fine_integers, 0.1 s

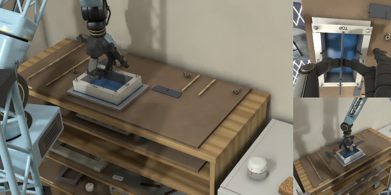R 656 -64 80, 5 1 -100, 94 -34 5, 0, tips 0 -13 157, 30 97 176, 0 7 159, -30 103 173. Camera -851 -687 1010, 80 25 -54, 25 -97 -6
65649,-6405,8044,25464,17932,737,0,0,-1342,15661,3034,9679,17587,0,740,15934,-3034,10281,17349

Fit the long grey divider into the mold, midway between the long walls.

65750,-6448,7830,25467,17928,739,0,0,-122,15028,3034,9639,17606,0,-1621,14212,-3034,10847,16960
